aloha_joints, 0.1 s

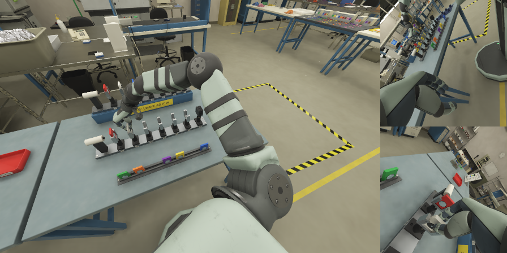R joints 122 18 39 79 13 -31 -72, 593 -73 133, 1 -3 -100, 44 90 -3, 4, tips 12 28 105, 19 44 106, 5 46 106, -9 36 47. L joints 157 26 -90 115 -65 -47 -100, 197 482 159, -8 9 -99, -61 79 12, 30, tips 13 -18 104, 17 -60 105, 3 -60 105, -11 -61 103. Torso joints 714. Base. Head -41 50. Camera 112 -49 603, 48 -42 -77, -66 -75 0
[2.740, 0.460, -1.565, 2.012, -1.132, -0.822, -1.751, 0.37, 0.013, -0.018, 0.104, 0.017, -0.060, 0.105, 0.003, -0.060, 0.105, -0.011, -0.061, 0.103, 2.131, 0.320, 0.673, 1.383, 0.220, -0.541, -1.250, 0.05, 0.012, 0.028, 0.105, 0.019, 0.044, 0.106, 0.005, 0.046, 0.106, -0.009, 0.036, 0.047, 0.714, 0.000, 0.000, 0.000, -0.715, 0.880]

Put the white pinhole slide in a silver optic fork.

[2.740, 0.461, -1.565, 2.012, -1.132, -0.823, -1.751, 0.37, 0.012, -0.018, 0.104, 0.017, -0.060, 0.105, 0.003, -0.061, 0.106, -0.011, -0.061, 0.102, 2.128, 0.318, 0.672, 1.382, 0.218, -0.538, -1.250, 0.05, 0.012, 0.027, 0.105, 0.019, 0.045, 0.106, 0.005, 0.046, 0.106, -0.009, 0.035, 0.047, 0.714, 0.000, 0.000, 0.000, -0.715, 0.880]
